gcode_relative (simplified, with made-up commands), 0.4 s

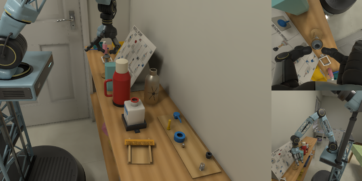R 461 372 162, -3 1 -100, -94 34 3, 28, tips 0 -27 158, 30 122 159, 0 24 160, -30 124 157. Base. Camera 499 -932 714, 10 84 -53, 100 -9 4

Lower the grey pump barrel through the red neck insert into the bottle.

G91 G1 X-2.0 Y-1.4 Z-4.6 A-0.1 B0.5 C-0.5 S27.9
